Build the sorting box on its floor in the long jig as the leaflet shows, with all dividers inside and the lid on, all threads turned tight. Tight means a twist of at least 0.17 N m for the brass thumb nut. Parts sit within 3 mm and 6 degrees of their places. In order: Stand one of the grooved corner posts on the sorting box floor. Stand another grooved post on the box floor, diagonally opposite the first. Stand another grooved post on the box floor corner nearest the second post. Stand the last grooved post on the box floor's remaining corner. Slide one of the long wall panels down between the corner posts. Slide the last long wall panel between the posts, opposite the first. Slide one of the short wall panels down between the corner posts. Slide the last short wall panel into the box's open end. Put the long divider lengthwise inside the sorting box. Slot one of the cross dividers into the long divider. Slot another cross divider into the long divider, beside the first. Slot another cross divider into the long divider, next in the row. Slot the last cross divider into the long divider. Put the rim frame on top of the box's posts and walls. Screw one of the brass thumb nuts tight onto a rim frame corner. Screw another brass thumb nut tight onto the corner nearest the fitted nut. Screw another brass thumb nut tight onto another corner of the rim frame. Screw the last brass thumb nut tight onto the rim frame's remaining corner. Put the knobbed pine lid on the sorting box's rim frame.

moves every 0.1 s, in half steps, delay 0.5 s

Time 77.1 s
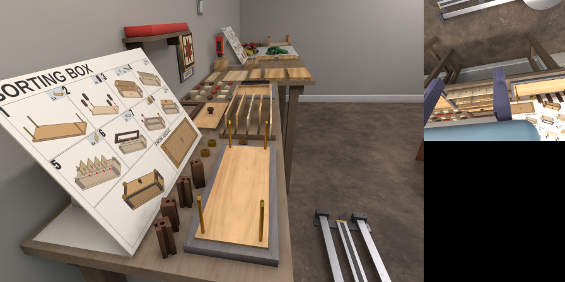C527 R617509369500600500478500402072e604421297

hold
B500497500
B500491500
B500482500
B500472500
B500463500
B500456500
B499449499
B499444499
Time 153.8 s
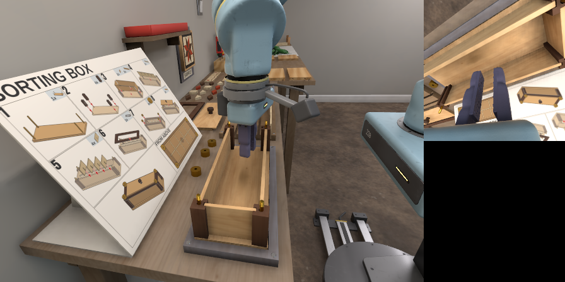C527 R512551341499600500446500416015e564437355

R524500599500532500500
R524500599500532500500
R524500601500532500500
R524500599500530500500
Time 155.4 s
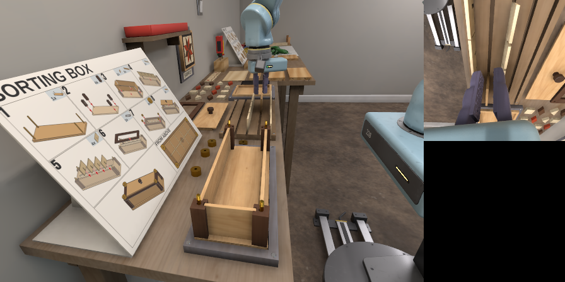C527 R533551430500600501400500498015e571436397

R500526508
hold
hold
hold
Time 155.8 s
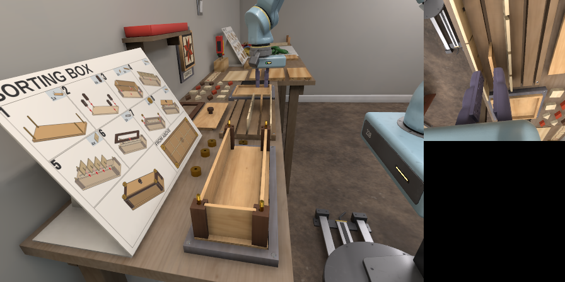C527 R538553450500600500402500520015e569442407

hold
hold
R501512498
R501526498
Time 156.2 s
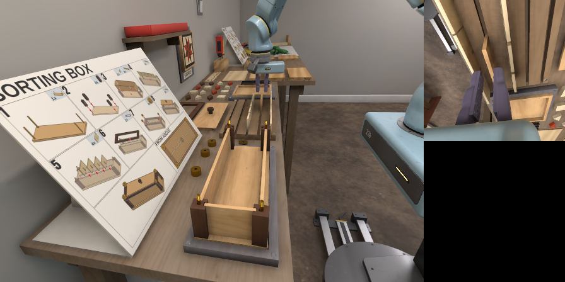C527 R538558452500600500403500523015e568444409

R502530499
R504526499
R504522499
R504520499
R502512499
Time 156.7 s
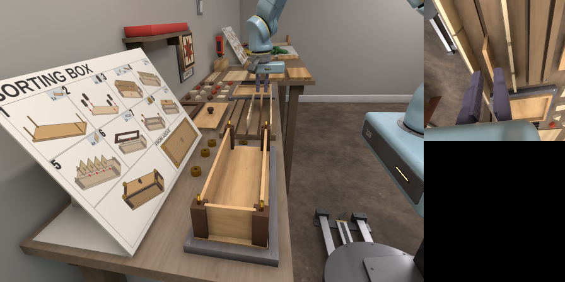C527 R538560452500600500403500523015e567445410

hold
hold
R500500500500500500485
hold
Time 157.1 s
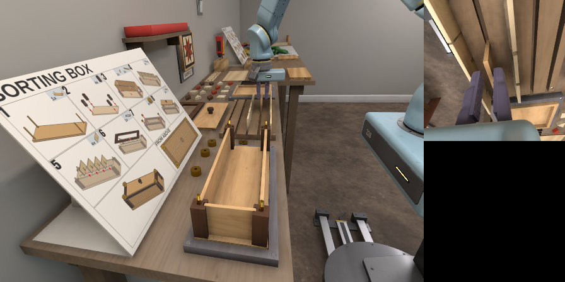C527 R539565452500600501403500523015e565448412

hold
hold
hold
hold
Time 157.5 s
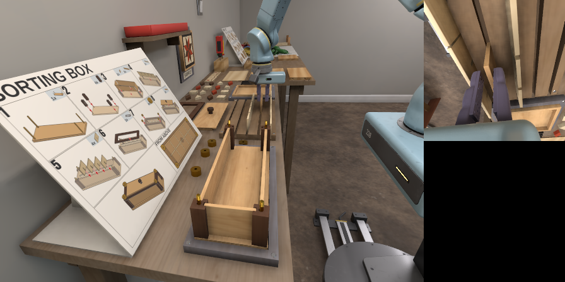C527 R539566452500600501403500523013e565448412

R500498500
R500492500
R500486500
R500482500
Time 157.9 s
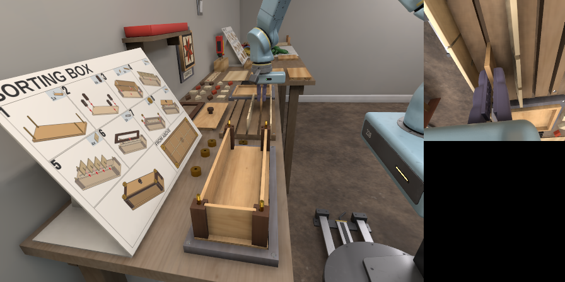C527 R539566452500600501403500523004e565448412

R500480500
R500464500
R499444498
R500422492500494500500
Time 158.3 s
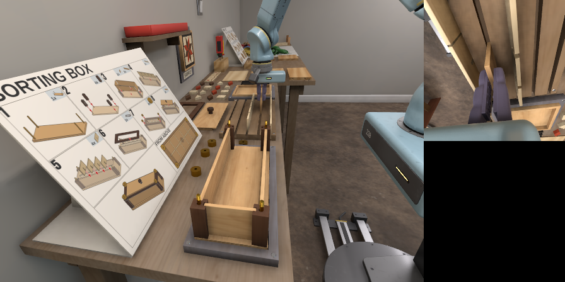C527 R539565452500600501403500523004e566447412

R497412480500486500500
R488432449500468500500
R477462419500450500500
R473486402502440499500
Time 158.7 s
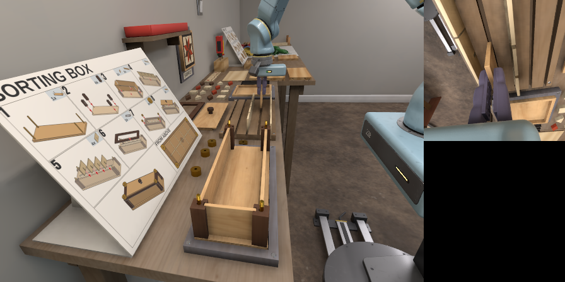C527 R539556451500600501403500523004e569442408

R474496399502438499500
R474500397499436498500
R474500399498436499500
R473502397498438501500
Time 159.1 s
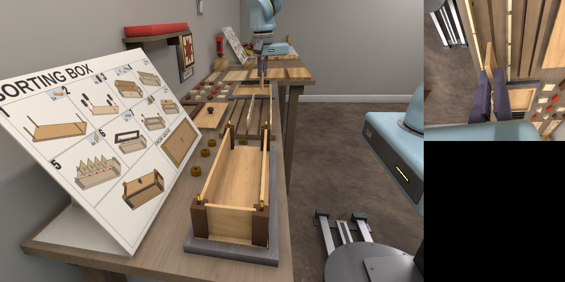C527 R536542441500600500400500499004e576433398

R474500399500438500500
R473500397500436500500
R473500397500438500500
R475500401500440500500
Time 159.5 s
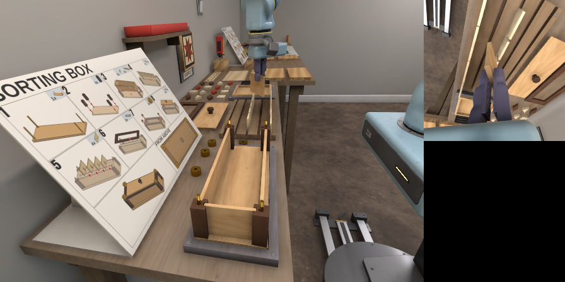C527 R531542418500600501412501452004e578430389

R476500407500442500500
R480504429498456501500
R487506454498472501500
R494504479500486500500
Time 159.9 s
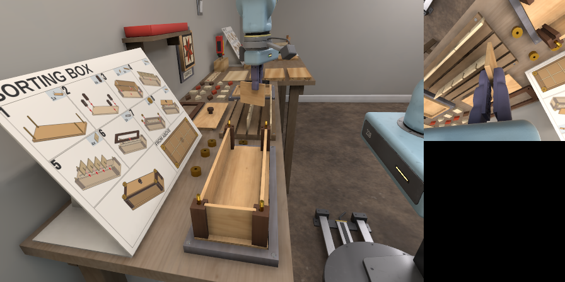C527 R525542396500600501444501417004e577429382

hold
hold
hold
hold
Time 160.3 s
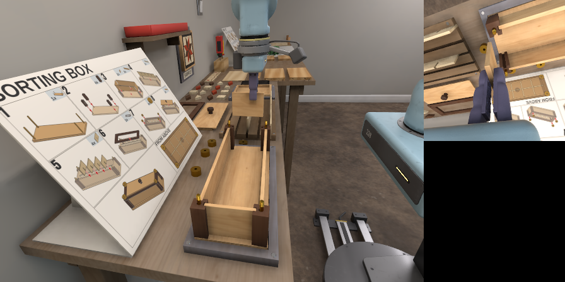C527 R520542380500600500476500403004e574430377

R500512500
R500524500
R500526500
R502520499
R500516500
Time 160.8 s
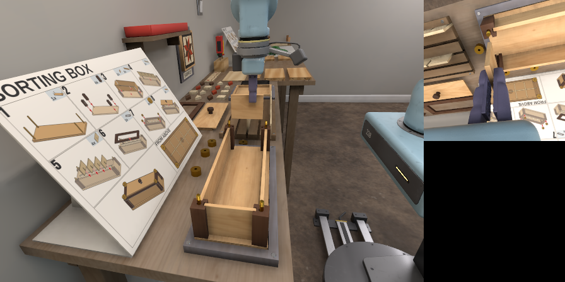C527 R520543379500600500477500403004e574430377

R500512500
hold
hold
hold
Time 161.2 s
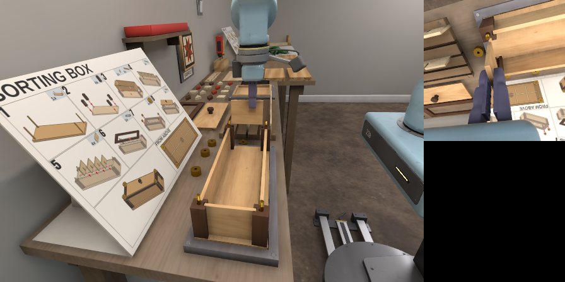C527 R520547379500600500477500403004e571432378

R500516500
R500532500
R498540501
R500538500
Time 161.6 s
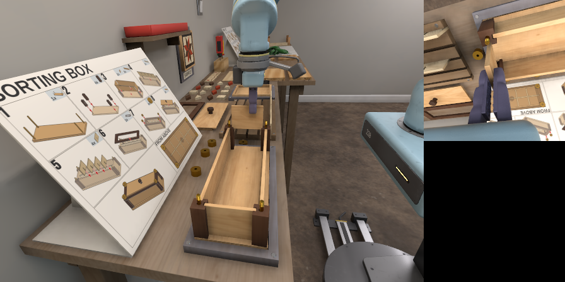C527 R520549379500600500477500403004e570433378

R500538500
R500534500
R500526500
R500518500
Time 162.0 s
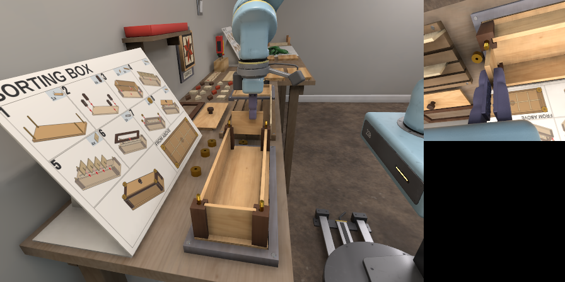C527 R520555379500600500477500403004e566435378

hold
hold
hold
R500502500498500501510
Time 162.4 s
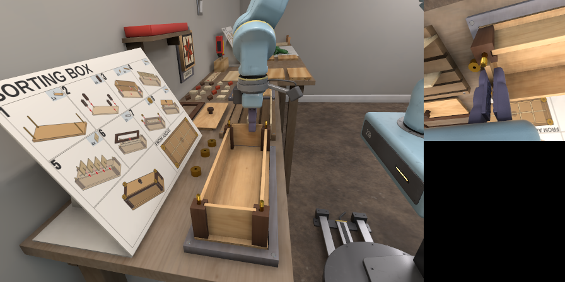C527 R520562379500600501477501403004e560439378

R500502500498500501509
hold
hold
R499486498
R498460494
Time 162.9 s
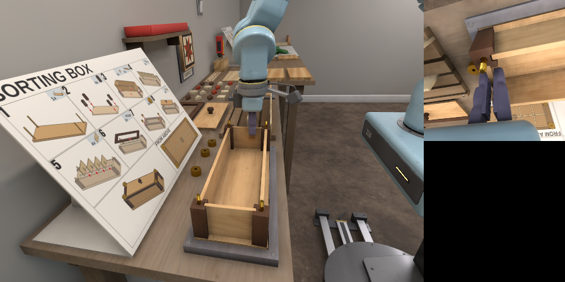C527 R520563379500600500477500403005e560440379

R501446510500512500500
R506448544502532499500
R508464575500552500500
R511484590500564500500
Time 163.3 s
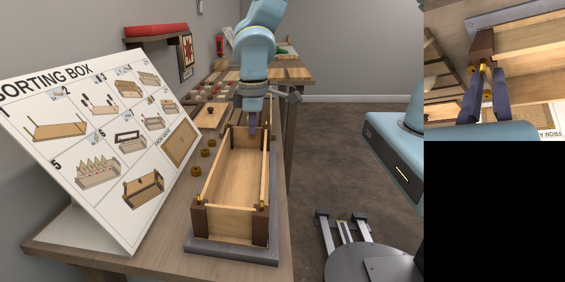C527 R520563379500600500477500403015e560439379

R512498603500570500500
R512502603500570500500
R512500603500572500500
R512500603500572500500
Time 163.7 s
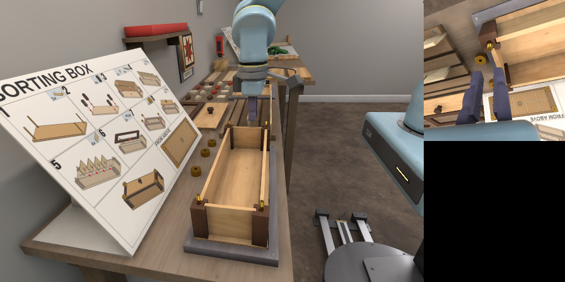C527 R521552385500600500462500408015e568434380

R512502603499570498500
R512500603500570500500e493518541
R511508599500570500500
R510520597500566500500
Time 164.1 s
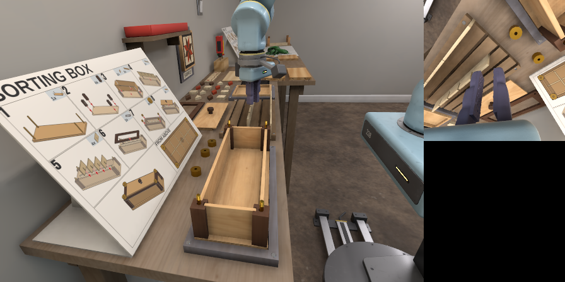C527 R524551407500600500420500440015e569435388

R508536573502550499500
R504546538502526499500
R501540512500510500500
hold
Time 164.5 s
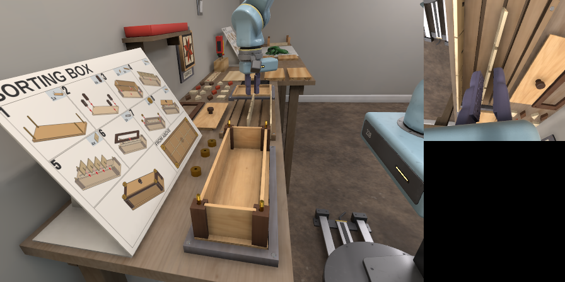C527 R526551430500600500400500491015e567439396

hold
hold
hold
R500514500
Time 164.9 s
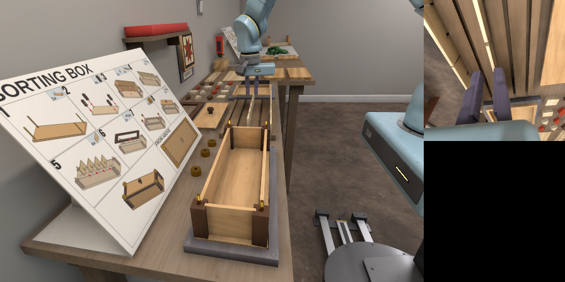C527 R528560443501600501402500522015e561446403

R500526500
R500530500
R501526498
R503522497
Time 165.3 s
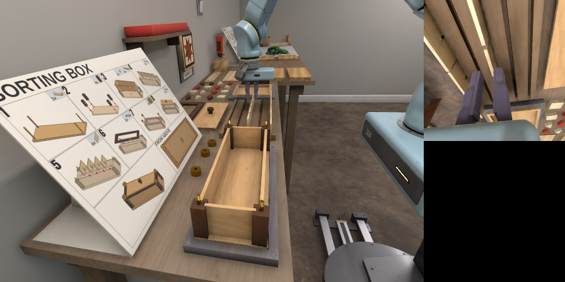C527 R528561443500600501403500523015e561446403

R504518499501500502500
R504510501
hold
hold
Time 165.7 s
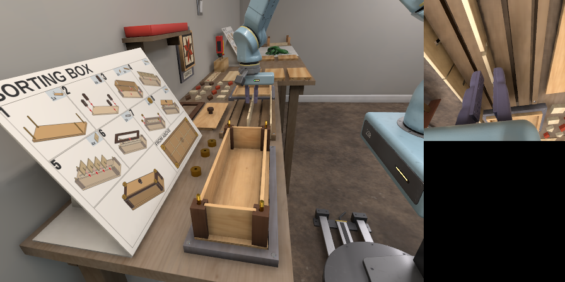C527 R528566443500600501403500523015e559449405

hold
R500500500500500500485
hold
hold
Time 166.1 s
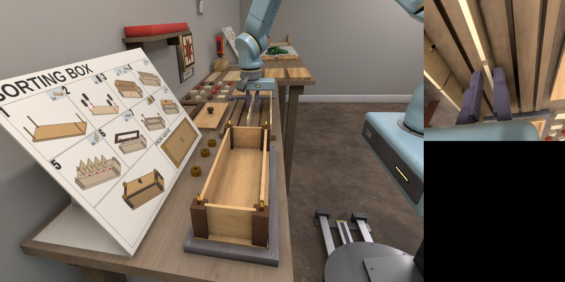C527 R529569443500600501403499523015e558450406

hold
hold
hold
R500496500
R500490500
